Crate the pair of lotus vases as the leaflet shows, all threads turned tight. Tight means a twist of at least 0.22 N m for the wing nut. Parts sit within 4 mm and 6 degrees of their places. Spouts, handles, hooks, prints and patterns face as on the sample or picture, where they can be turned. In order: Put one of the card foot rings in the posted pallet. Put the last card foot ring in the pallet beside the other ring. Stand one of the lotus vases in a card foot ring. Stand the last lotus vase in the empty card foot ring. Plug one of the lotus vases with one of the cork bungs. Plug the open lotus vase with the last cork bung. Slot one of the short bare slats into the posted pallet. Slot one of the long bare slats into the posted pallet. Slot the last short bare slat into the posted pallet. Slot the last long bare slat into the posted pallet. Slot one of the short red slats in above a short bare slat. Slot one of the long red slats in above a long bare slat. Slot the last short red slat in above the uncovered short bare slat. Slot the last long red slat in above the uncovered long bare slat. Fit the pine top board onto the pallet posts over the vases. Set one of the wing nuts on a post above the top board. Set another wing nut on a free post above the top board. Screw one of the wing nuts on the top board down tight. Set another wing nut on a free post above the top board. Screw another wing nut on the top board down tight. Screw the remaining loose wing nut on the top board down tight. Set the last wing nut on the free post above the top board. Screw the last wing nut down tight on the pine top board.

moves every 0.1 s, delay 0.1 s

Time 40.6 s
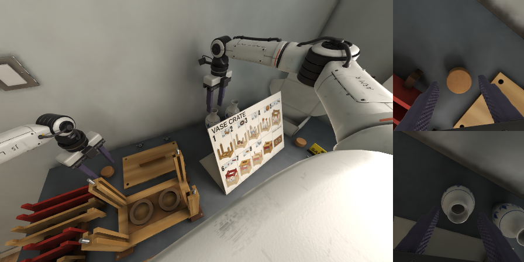C547 R519601385500600501573499568068e571529330 L397632318500600500537500593070e387543246 E470547

hold
R500507499
R500514499
R500517500
R499515501
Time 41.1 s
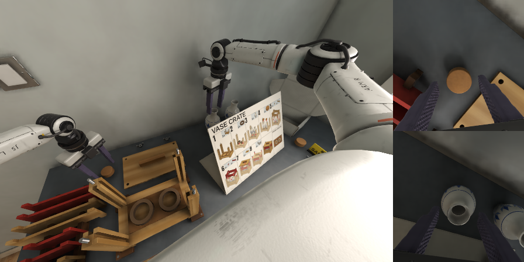C547 R519605384500600500573500568068e571531330 L397632318500600500537500593070e387543246 E470547

R500514500
R500512500
R500508500
hold
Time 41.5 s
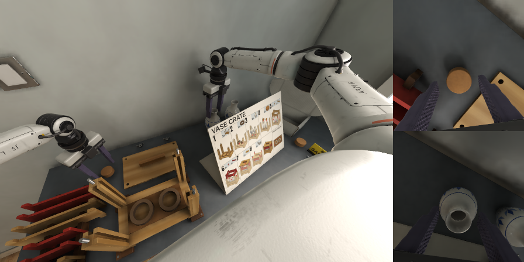C547 R519611384500600500573499568068e570533330 L397632318500600500537500593070e387543246 E470547

hold
R500499500499500500466
hold
R500500500500500500500
